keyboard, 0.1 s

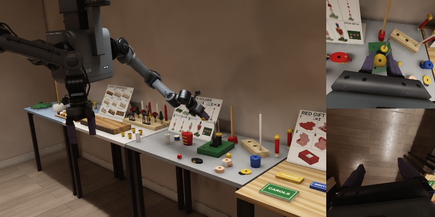R -334 372 1180, 0 100 0, 50 0 86, 94. L 213 522 1876, 58 71 41, 57 1 -82, 37. Base. Camera 1532, -2 23 97, 100 7 0

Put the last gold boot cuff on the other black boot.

L> d13 f1 x10
